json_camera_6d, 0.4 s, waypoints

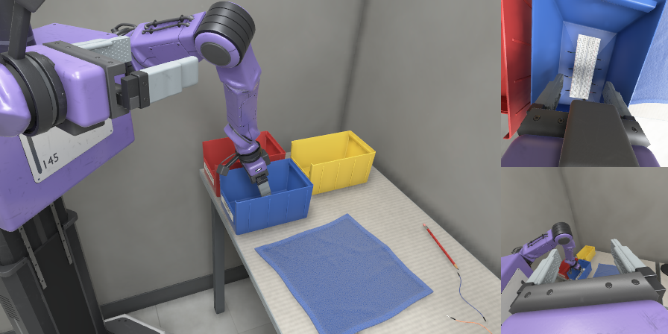R -108 -116 433, 57 -39 72, 81 35 -46, 94. L 29 59 1147, 24 73 64, 37 54 -75, 77. Camera 801, 4 -82 -57
{"right": {"position": [-0.108, -0.116, 0.433], "rotation": [0.076, -0.849, -0.522, 0.815, 0.354, -0.459], "gripper": 0.094}, "left": {"position": [0.029, 0.059, 1.147], "rotation": [0.897, -0.421, 0.138, 0.371, 0.543, -0.753], "gripper": 0.077}}

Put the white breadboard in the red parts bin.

{"right": {"position": [-0.108, -0.117, 0.434], "rotation": [0.075, -0.850, -0.522, 0.815, 0.354, -0.459], "gripper": 0.094}, "left": {"position": [0.049, 0.115, 1.198], "rotation": [0.894, -0.430, 0.130, 0.371, 0.543, -0.753], "gripper": 0.077}}
